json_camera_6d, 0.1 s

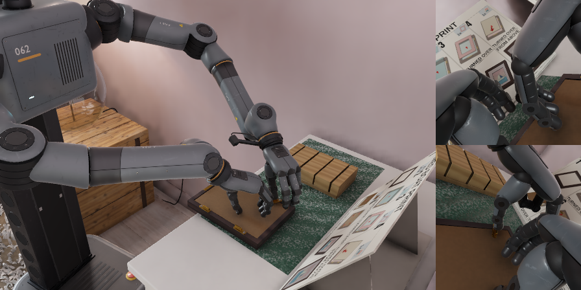R 80 156 929, 15 83 54, 98 -17 -1, 39, tips 16 20 124, 26 75 125, 6 75 125, -15 76 121. L 163 137 933, 13 97 22, -37 -16 92, 49, tips 16 -10 123, 26 -75 124, 6 -75 124, -13 -40 66. Base. Camera 666, 2 -85 -53
{"right": {"position": [0.080, 0.156, 0.929], "rotation": [-0.088, -0.530, 0.843, 0.985, -0.173, -0.006], "gripper": 0.039, "thumb": [0.016, 0.020, 0.124], "index": [0.026, 0.075, 0.125], "middle": [0.006, 0.075, 0.125], "ring": [-0.015, 0.076, 0.121]}, "left": {"position": [0.163, 0.137, 0.933], "rotation": [-0.920, 0.196, -0.340, -0.371, -0.157, 0.915], "gripper": 0.049, "thumb": [0.016, -0.010, 0.123], "index": [0.026, -0.075, 0.124], "middle": [0.006, -0.075, 0.124], "ring": [-0.013, -0.040, 0.066]}, "base": [0.000, 0.000, 0.000]}

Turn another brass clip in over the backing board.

{"right": {"position": [0.083, 0.172, 0.938], "rotation": [-0.080, -0.534, 0.842, 0.985, -0.174, -0.017], "gripper": 0.039, "thumb": [0.021, 0.019, 0.124], "index": [0.026, 0.075, 0.125], "middle": [0.006, 0.075, 0.125], "ring": [-0.016, 0.076, 0.121]}, "left": {"position": [0.165, 0.152, 0.932], "rotation": [-0.922, 0.181, -0.343, -0.370, -0.146, 0.917], "gripper": 0.035, "thumb": [0.024, -0.024, 0.123], "index": [0.027, -0.075, 0.124], "middle": [0.006, -0.075, 0.124], "ring": [-0.013, -0.040, 0.066]}, "base": [0.000, 0.000, -0.001]}
